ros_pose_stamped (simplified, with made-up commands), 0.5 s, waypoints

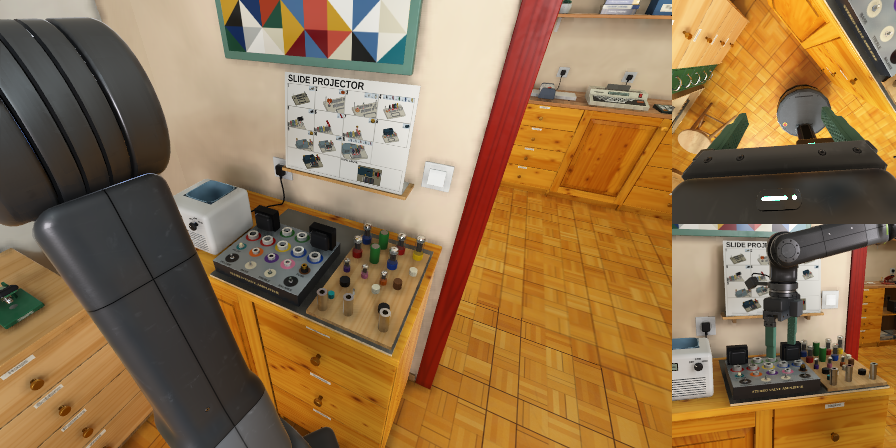R 475 164 266, 0 0 -100, 0 -100 0, 106. Base. Camera -88 -32 689, 75 -31 -58, -38 -92 0
pose: {position: {x: 0.4749, y: 0.1642, z: 0.2657}, orientation: {x: 1.000, y: 0.000, z: -0.001, w: 0.001}}
gripper: {position: 0.1064}
base: {forward: 0.0000, left: 0.0000, turn_left: 0.000}

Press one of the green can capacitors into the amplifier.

pose: {position: {x: 0.4886, y: 0.0570, z: 0.2562}, orientation: {x: 0.999, y: -0.046, z: -0.002, w: -0.001}}
gripper: {position: 0.0419}
